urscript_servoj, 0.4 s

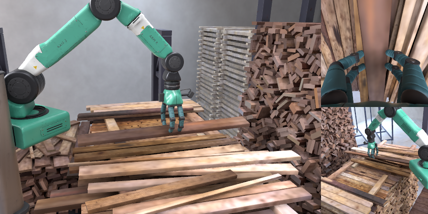R joints 50 42 94 -5 43 84, 384 -413 137, -4 -5 -100, -65 -76 6, 48, tips 18 -30 146, 18 34 147, -18 34 147, -18 -30 146. Torso joints 861. Camera -522 -881 542, 83 47 -31, 50 -86 2
servoj([0.8768, 0.7314, 1.6472, -0.0892, 0.7552, 1.4670])
rq_move(158)
set_thumb([0.018, -0.030, 0.146])
set_index([0.018, 0.034, 0.147])
set_middle([-0.018, 0.034, 0.147])
set_ring([-0.018, -0.030, 0.146])
set_torso([0.861])

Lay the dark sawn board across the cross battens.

servoj([0.6559, 0.7559, 1.6356, -0.1802, 0.7710, 1.7784])
rq_move(187)
set_thumb([0.018, -0.005, 0.137])
set_index([0.018, -0.006, 0.130])
set_middle([-0.018, -0.007, 0.130])
set_ring([-0.018, 0.005, 0.132])
